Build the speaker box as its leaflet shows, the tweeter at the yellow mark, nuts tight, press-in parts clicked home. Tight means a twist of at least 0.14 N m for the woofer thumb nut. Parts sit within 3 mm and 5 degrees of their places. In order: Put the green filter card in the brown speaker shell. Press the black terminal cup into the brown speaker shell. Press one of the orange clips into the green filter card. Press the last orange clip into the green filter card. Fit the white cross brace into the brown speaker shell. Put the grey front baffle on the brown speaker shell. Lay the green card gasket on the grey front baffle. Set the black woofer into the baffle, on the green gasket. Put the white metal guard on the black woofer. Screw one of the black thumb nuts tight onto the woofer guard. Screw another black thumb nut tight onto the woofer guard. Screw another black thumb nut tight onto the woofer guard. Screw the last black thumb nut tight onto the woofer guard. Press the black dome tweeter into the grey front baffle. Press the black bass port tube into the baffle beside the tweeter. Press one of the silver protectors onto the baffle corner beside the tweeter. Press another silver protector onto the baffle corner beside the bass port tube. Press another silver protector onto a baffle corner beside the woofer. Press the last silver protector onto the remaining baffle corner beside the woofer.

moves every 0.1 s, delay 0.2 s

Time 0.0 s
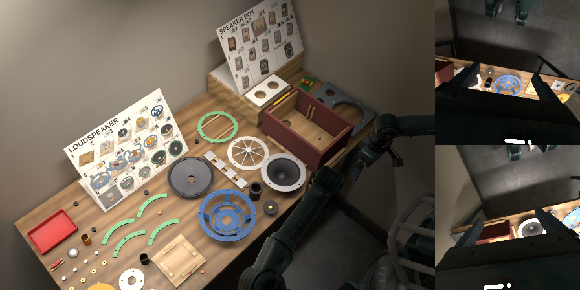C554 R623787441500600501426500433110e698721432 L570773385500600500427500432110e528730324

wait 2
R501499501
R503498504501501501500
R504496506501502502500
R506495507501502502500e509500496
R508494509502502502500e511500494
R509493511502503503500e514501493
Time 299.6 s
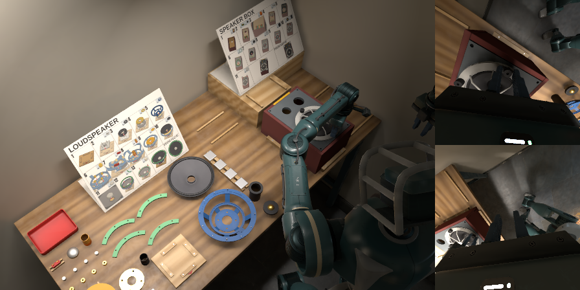C554 R675779474500600500552500414026e732747432 L613819499501600498473498404023e563767445

L500500500500467500500
hold
L500500500500498500500
hold
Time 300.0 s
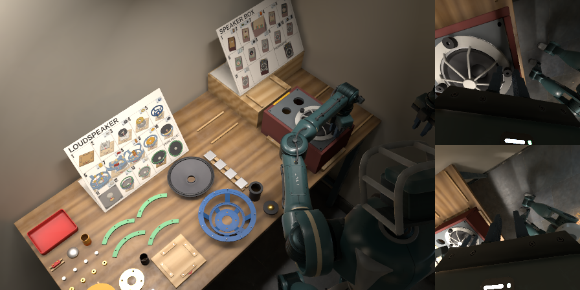C554 R675780474500600500552500414026e732747432 L613819499501600498533498406023e562768445

hold
L500500500500501500477
hold
L500500500500500500500
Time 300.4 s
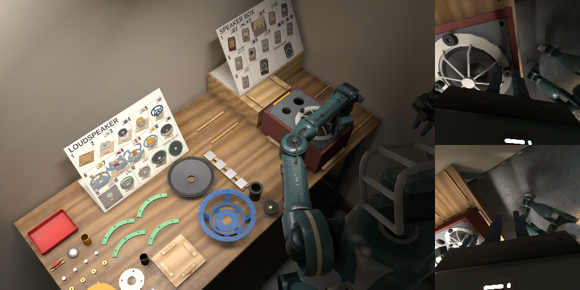C554 R675780474500600500552500414026e732747432 L613819499501600498534498406023e562768445

hold
L500500500500504500500
L500500500500523500500e500497499
L500500500500544499500
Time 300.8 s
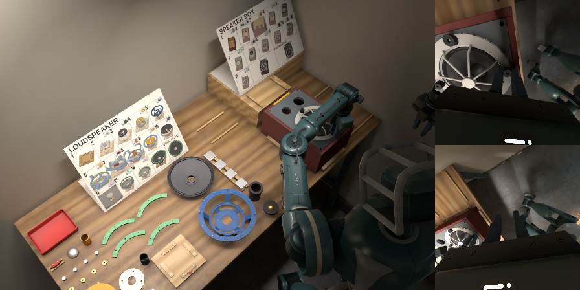C554 R675780474500600500552500414026e732747432 L613819499501600498533498405017e562768445

L500500500501554499500
L500500500501556499500
L500500500501556499500e499500500
L500500500501556499500
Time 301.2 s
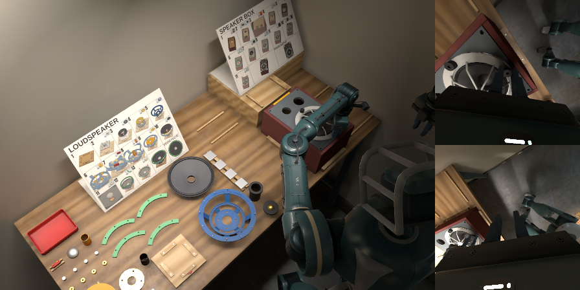C554 R675780474500600500552500414026e732747432 L613819499501600498470499405017e562768445

L500500500501556499500
L500500500501556499500e501498501
L500500500501556499500
L500500501501556498500
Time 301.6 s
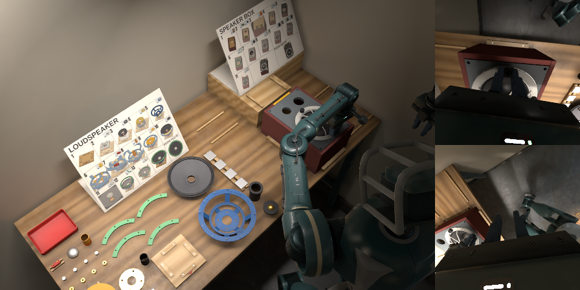C554 R675780474500600500552500414026e732747432 L613819499500600498414499449017e563768445

L500500501500556498500
L500500501501557499500e501499501
L500500500501557499500
L501500500501556498500
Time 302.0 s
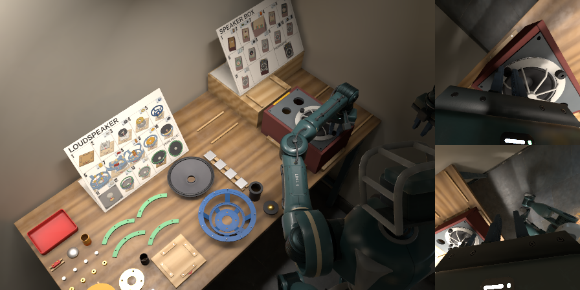C554 R675779474500600500552500414026e732747432 L613819499500600498408501540017e563768445

L501500500501556498500
L501500500501555499500e501498501
L501500500500557499500
L501500500500557499500
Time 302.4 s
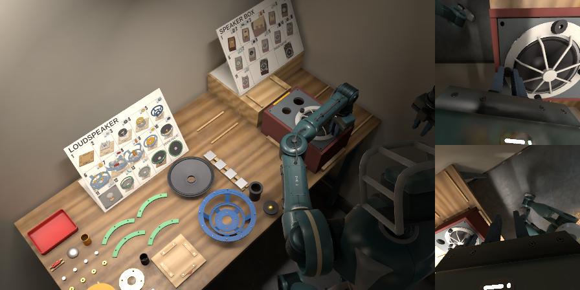C554 R675780474500600500552500414026e732747432 L613819499501600498468502595017e562768445

L501500500501556499500
L500500500501556499500e499498500
L499500500501557499500
L499500501501557499500
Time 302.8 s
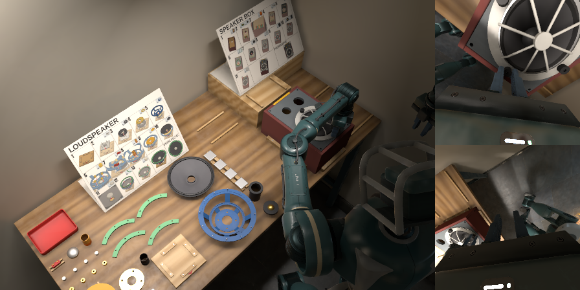C554 R675780474500600500552500414026e732747432 L614819499501600498549501587017e563768445

L500500501501557499500
L501500500500557499500e501498499
L501500499501557499500
L500500500501553499500
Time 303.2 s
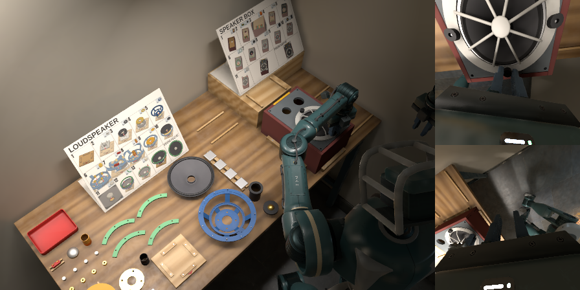C554 R675780474500600500552500414026e732747432 L613819500501600498597500523017e563768445

L500500500500534499500
hold
hold
hold
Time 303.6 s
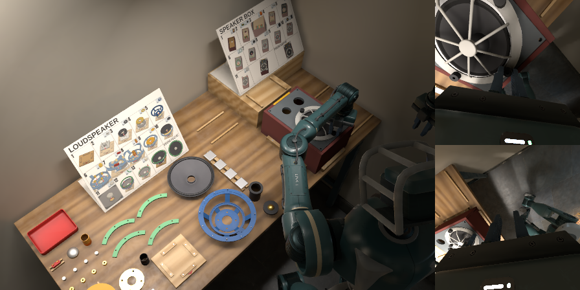C554 R675780474500600500552500414026e732747432 L613819499501600498593499463017e563768445

L500500500500501500510
L500500500500501500509
hold
hold
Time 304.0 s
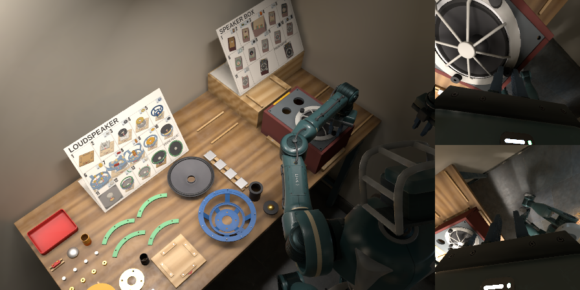C554 R675780474500600500552500414026e732747432 L613819499501600498593499462026e563768445

L499491500
L498477498500499500500
L490465494501497500500
L478462487500493500500e471478496
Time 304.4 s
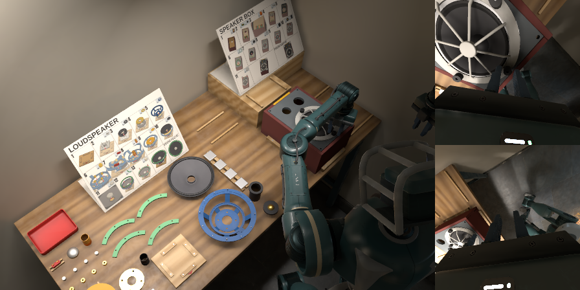C554 R675780474500600500552500414026e732747432 L613814499501600498593498463026e562766445

L466465480500490500500e456481493
L458475475500487500500e448489490
L454482473500486500500
L452485472499486500500
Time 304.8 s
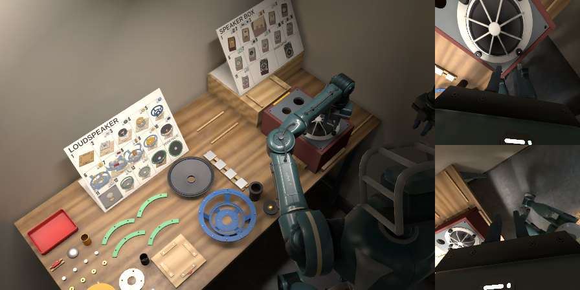C554 R675780474500600500552500414026e732747432 L603801493501600499596499473026e551760443

L452486472499486501500e451491478
L452487472499485501500e453485473
L452487472499485501500e456490471
L452487472499485500500e458493468
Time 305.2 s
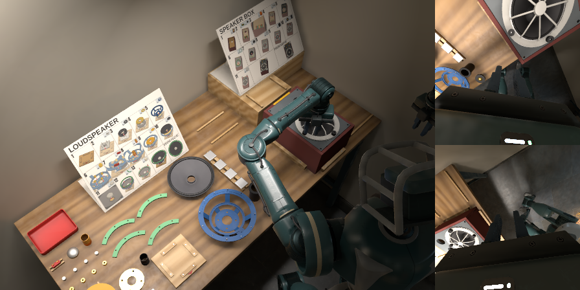C554 R675779474500600500552500414026e732747432 L580794479501600500600499497026e524755432

L452486472500485500500e461489464
L452486472500485501500e464490461
L453487472499486501500e468496462
L453487472499486500500e471501462
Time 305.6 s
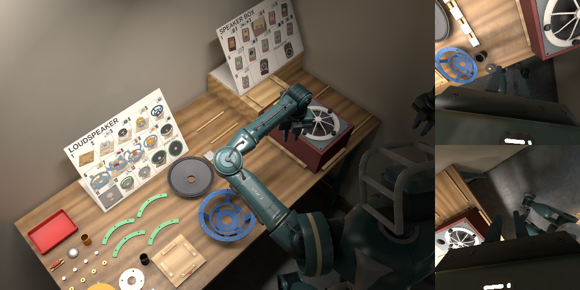C554 R675780474500600500552500414026e732747432 L560787467500600501598499519026e507751417

L457488475499487500500
L466490480500489500500
L479494488500493501500e490498481
L490497495
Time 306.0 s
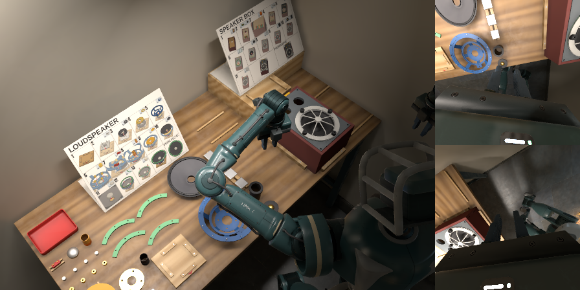C554 R675779474500600500552500414026e732747432 L543783457501600500594499535026e498752405

hold
hold
hold
hold
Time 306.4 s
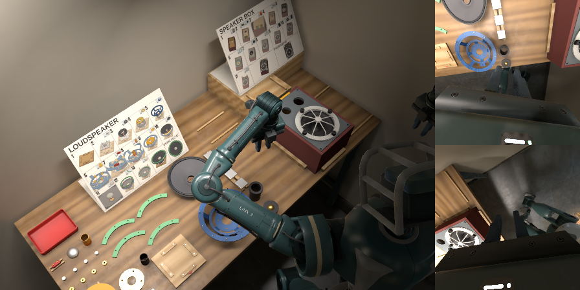C554 R675780474500600500552500414026e732747432 L540782455500600500592500539026e495752400

hold
B502504505
B506509513
L499501500 B511516523
B515522532
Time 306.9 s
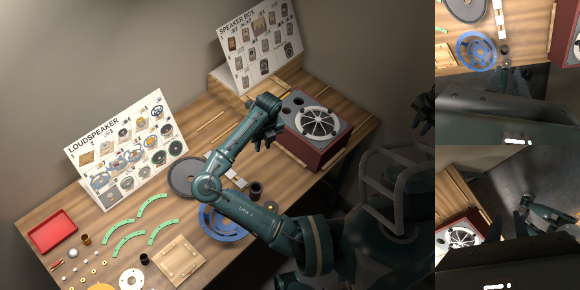C554 R672780476500600500553500415026e729747435 L537781454499600500591500540026e493752398

B518527539
B520531545
B522534549
B522535551
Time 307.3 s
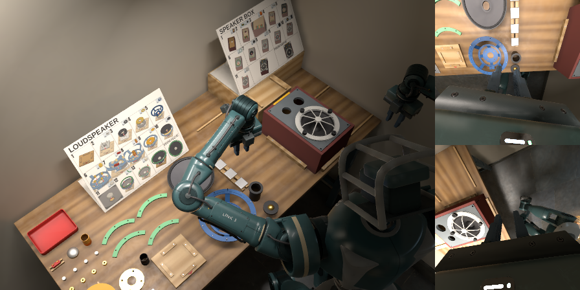C554 R650780485500600500561500421026e715747447 L518782451499600500587500549026e482752392

B522536552
B522536552
B522534549
B520530545
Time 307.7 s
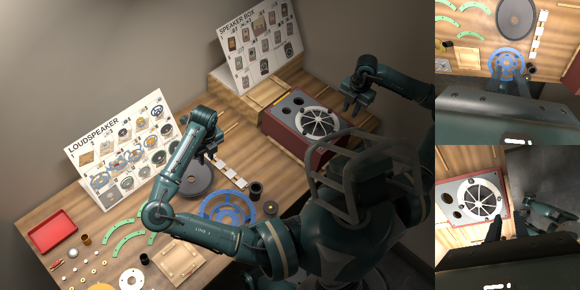C554 R609780496500600499574500432026e676747471 L485782439500600500577500563026e458752373

B517526538
B513521531
B510515522
B506508513
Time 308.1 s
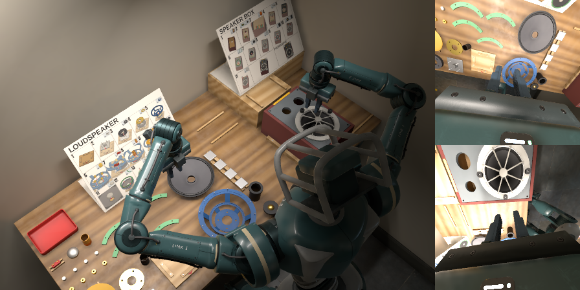C554 R581780499500600499581499442026e650747483 L464782428500600500569500572026e446752360

hold
hold
hold
hold
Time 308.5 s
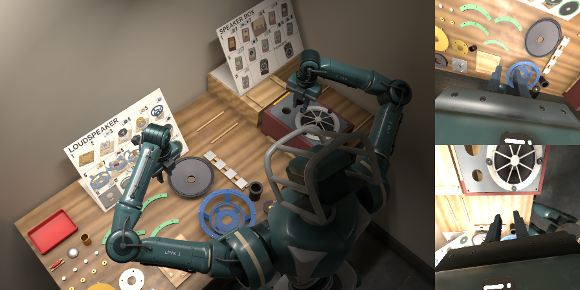C554 R576780499500600500583500444026e645747485 L461782425500600500568500574026e443752357

hold
hold
hold
R498503495500488500540
R496506489500475500540
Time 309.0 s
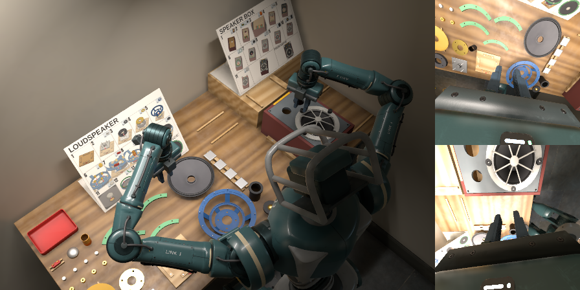C554 R576780499500600500583500444026e645747485 L461782425500600500568500574026e443752357

R494509485500465500540
R493510482499459500536
R493511481499457500500
R493511481499456501500e497503502
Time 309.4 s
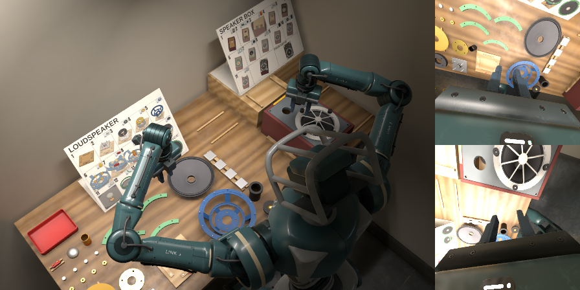C554 R574782494500600500598500480049e644749486 L461782425500600500568500574026e443752357

R493511481499456501500
R493511480500456500500
R492511481500456500500
R492511481499456500500
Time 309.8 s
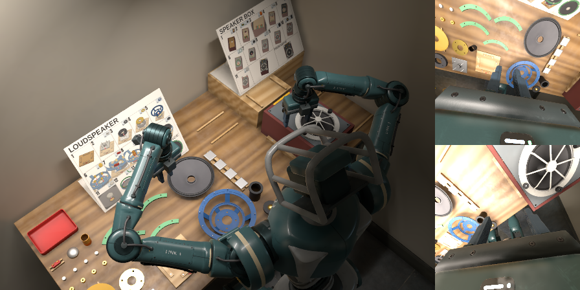C554 R571787486500600500590500545072e643751487 L461782425500600500568500574026e443752357

R493511481499456500500e493504504
R493511480499455500500e492503504
R493511481499456500500e491503504
R493511481499456501500
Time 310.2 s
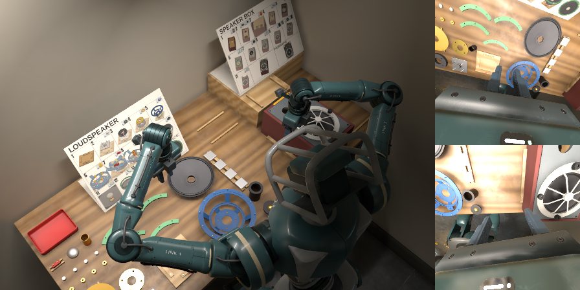C554 R568791478500600500550500586072e640753488 L461782425500600500568500574026e443752357

R493511481499455501500
R492510481499456500500
R492511481500455500500
R493511481500456500500
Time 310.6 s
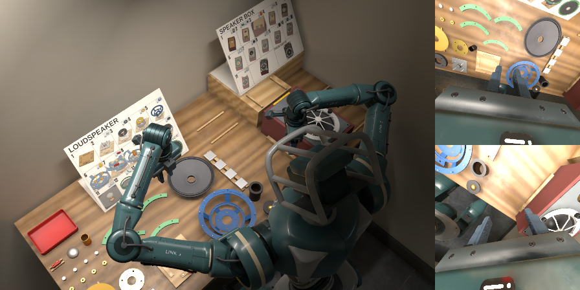C554 R565797469500600500478500597072e634756491 L461782425500600500568500574026e443752357

R493511481499456500500e485504504
R493511481499456500500
R493511481499457501500
R492511480499456501500
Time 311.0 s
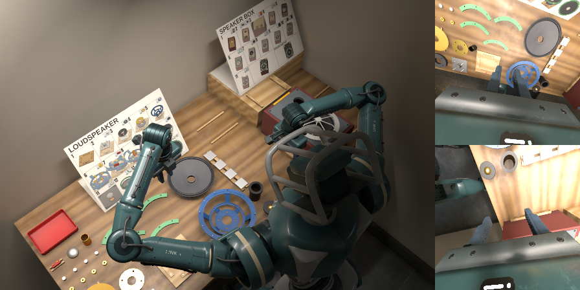C554 R561802461500600500422500563072e627758493 L461782425500600500568500574026e443752357

R492511481500455500500
R493510481500456500500e478506502
R493511481500456500500e480505502
R493513481499456500500
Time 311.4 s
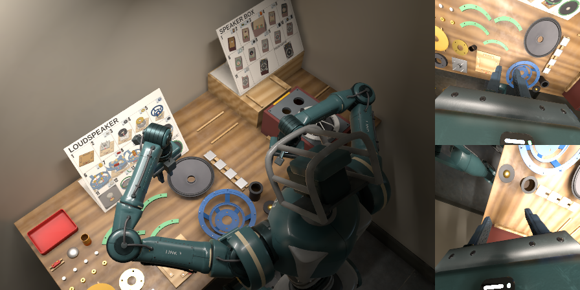C554 R558806452500600500400500501072e618762494 L461782425500600500568500574026e443752357

R493517481499456500500
R492520481500456501500
R492527481500456501500
R493534481500458500500
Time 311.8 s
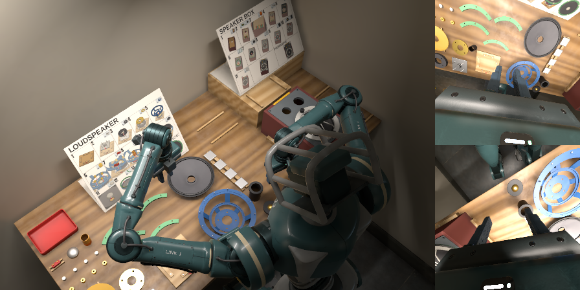C554 R556812445500600500416500446072e611766495 L461782425500600500568500574026e443752357

R495542485499466500500e483524496
R496547489499475500500
R498541494500486501500
R500530497
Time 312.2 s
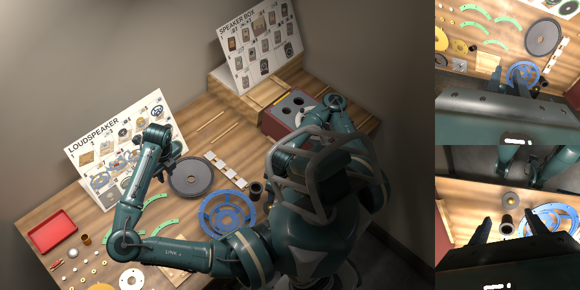C554 R552829437500600500465500406072e601778493 L461782425500600500568500574026e443752357

R500515499
R500504500500500500500
hold
hold
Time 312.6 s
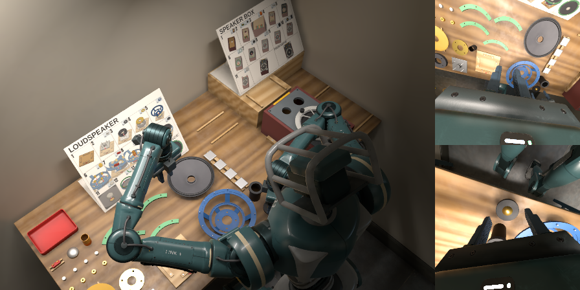C554 R552840436500600500473500404072e600783493 L461782425500600500568500574026e443752357

hold
hold
R500500501
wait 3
R500509500500501500500
R500519499500502500500
